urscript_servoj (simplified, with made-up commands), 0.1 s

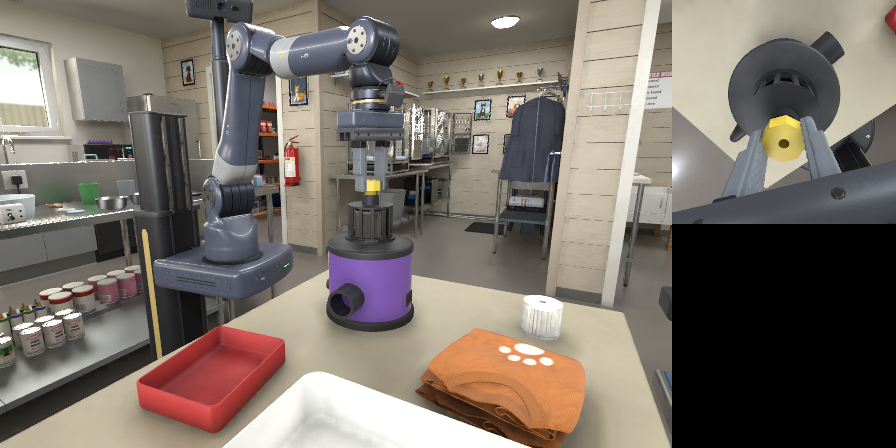R joints 22 29 65 0 87 -170, 509 -181 236, 0 1 -100, -54 -84 0, 32. Torso joints 463. Base. Camera 690 -787 299, -37 91 -21, 93 38 -1
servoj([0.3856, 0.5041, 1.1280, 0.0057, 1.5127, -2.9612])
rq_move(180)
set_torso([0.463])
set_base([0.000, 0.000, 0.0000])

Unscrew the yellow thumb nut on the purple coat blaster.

servoj([0.3865, 0.5031, 1.1209, 0.0056, 1.5219, -2.9620])
rq_move(147)
set_base([0.000, 0.000, -0.0002])
